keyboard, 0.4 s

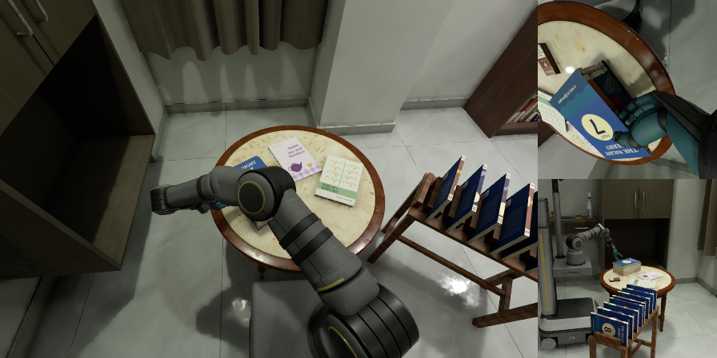R -112 662 445, 77 7 64, -5 100 -5, 22, tips 13 22 105, 21 56 105, 5 56 105. Base. Camera 1235, 0 80 60, 100 0 0

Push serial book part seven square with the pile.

> d4 r1 w2 index -1 1 1
